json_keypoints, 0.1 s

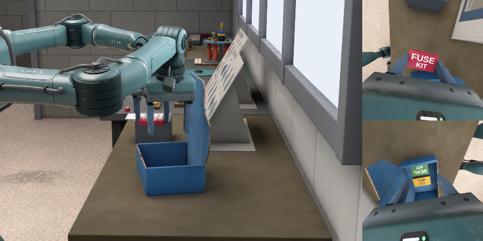R 505 -109 961, -1 13 -99, -100 -1 0, 73. L 513 182 919, 5 16 -99, 95 -32 0, 70. Base. Camera 254 -1442 1305, 20 95 -23, 98 -21 0
{"right": {"points": [505.3, -124.3, 1080.2, 551.2, -108.8, 960.9, 458.1, -109.5, 961.3]}, "left": {"points": [506.8, 163.3, 1037.7, 555.4, 167.8, 919.2, 470.2, 197.1, 919.6]}, "base": [0.0, 0.0, 0.000]}

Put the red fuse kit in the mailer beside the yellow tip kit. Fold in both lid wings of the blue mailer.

{"right": {"points": [507.9, -148.3, 1106.9, 552.8, -132.1, 987.7, 461.3, -135.1, 987.9]}, "left": {"points": [514.2, 114.2, 1038.2, 561.3, 124.9, 919.7, 474.0, 143.3, 920.2]}, "base": [0.0, -0.1, 0.000]}
